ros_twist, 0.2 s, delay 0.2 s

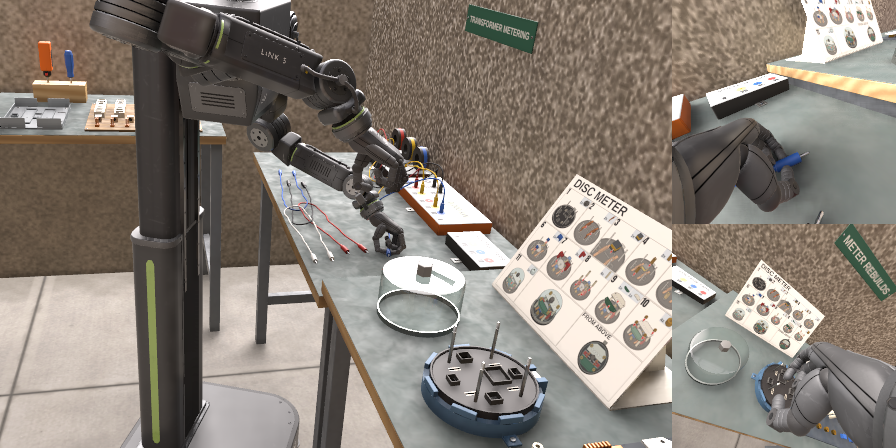R 396 -343 352, 0 0 -100, 98 17 0, 12, tips 14 22 91, 14 57 92, 5 37 62, -8 34 55, -18 33 50. L 414 156 -3, 6 -53 -85, -99 -11 0, 2, tips 15 -27 89, 16 -47 90, 6 -36 60, -8 -34 53, -18 -33 48. Base. Camera 454 -1341 731, -11 91 -40, 98 16 8

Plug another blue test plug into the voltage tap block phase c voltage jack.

right_twist: {linear: {x: 0.000, y: 0.000, z: 0.000}, angular: {x: 0.00, y: 0.00, z: 0.00}}
right_gripper: {position: 0.012}
right_thumb: {thumb_x: 0.000, thumb_y: 0.000, thumb_z: 0.000}
right_index: {index_x: 0.000, index_y: 0.000, index_z: 0.000}
right_middle: {middle_x: 0.000, middle_y: 0.000, middle_z: 0.000}
right_ring: {ring_x: 0.000, ring_y: 0.000, ring_z: 0.000}
right_little: {little_x: 0.000, little_y: 0.000, little_z: 0.000}
left_twist: {linear: {x: 0.001, y: 0.000, z: 0.070}, angular: {x: 0.00, y: 0.00, z: 0.00}}
left_gripper: {position: 0.000}
left_thumb: {thumb_x: 0.002, thumb_y: 0.011, thumb_z: 0.008}
left_index: {index_x: -0.001, index_y: -0.011, index_z: 0.006}
left_middle: {middle_x: 0.000, middle_y: 0.000, middle_z: -0.007}
left_ring: {ring_x: 0.000, ring_y: 0.000, ring_z: -0.005}
left_little: {little_x: -0.001, little_y: -0.001, little_z: -0.005}
cmd_vel: {linear: {x: 0.000, y: 0.000}, angular: {z: 0.00}}
